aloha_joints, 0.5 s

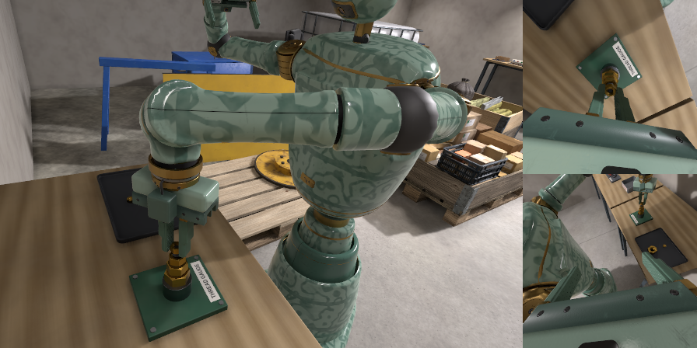R joints 77 71 -8 123 -78 113 -43, 301 -239 389, 13 77 -62, 98 -20 -4, 110. L joints 112 23 -110 59 -104 101 -139, 628 205 118, 1 1 -100, -62 78 1, 18. Torso joints 293. Camera 763 568 476, -53 -69 -50, -83 54 13
[1.953, 0.397, -1.913, 1.029, -1.823, 1.765, -2.431, 0.17, 1.338, 1.241, -0.135, 2.143, -1.357, 1.964, -0.749, 1.00, 0.293]

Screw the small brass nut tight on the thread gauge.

[1.925, 0.395, -1.849, 1.010, -1.897, 1.820, -1.556, 0.27, 1.340, 1.240, -0.136, 2.142, -1.358, 1.965, -0.748, 1.00, 0.293]
